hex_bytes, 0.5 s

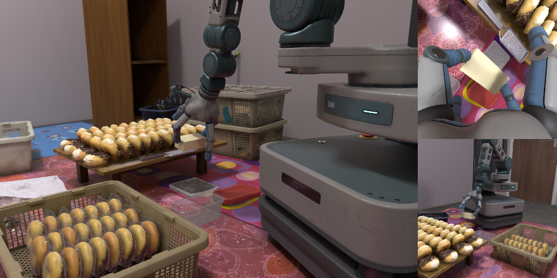R -58 246 1093, -33 85 40, 77 0 64, 85, tips 0 -51 157, 98 0 156, 0 52 157, -97 0 156. Camera 476, 0 23 97, 100 1 0

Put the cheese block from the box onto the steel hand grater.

B08A549F68038A87E5908800800800800800800800800800800800800
